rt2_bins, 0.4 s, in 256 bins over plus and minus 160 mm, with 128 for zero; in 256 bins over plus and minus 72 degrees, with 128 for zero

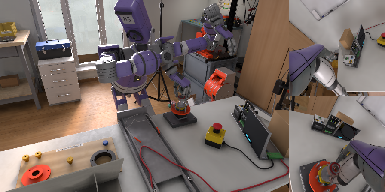R 450 82 151, 0 0 -100, 82 58 0, 22, tips 15 21 124, 15 73 126, 6 45 63, -10 43 56. L 380 372 335, 0 0 -100, -94 -34 0, 96, tips 15 12 123, 21 -106 124, 4 -106 125, -13 -107 122. Base. Camera 1212 -469 688, -79 35 -50, 41 91 -1

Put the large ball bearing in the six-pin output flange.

0 127 128 125 128 128 128 236 128 128 128 128 128 128 128 128 128 128 128 128 128 128 128 128 128 128 0 128 128 128 128 128 128 128 128 128 128 128 128 128 128 128
